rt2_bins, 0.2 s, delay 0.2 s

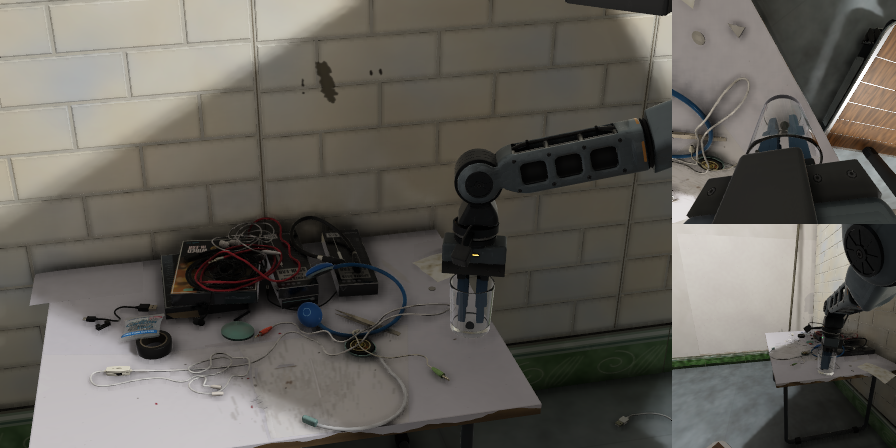R 664 -49 450, -4 10 -99, -91 -41 0, 16. Camera 106 1113 1275, 51 -73 -46, -83 -56 -2

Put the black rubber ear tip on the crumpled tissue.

0 128 128 127 128 128 128 211
